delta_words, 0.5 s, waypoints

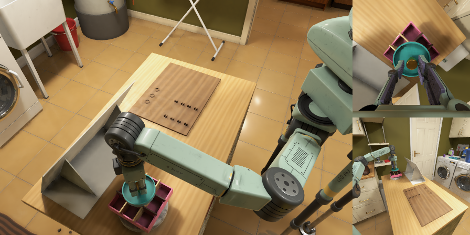R -109 691 334, 0 100 0, 25 0 -97, 34. Base. Camera 861, 0 76 65, 100 0 0

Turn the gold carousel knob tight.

R ccw 60 B500500500
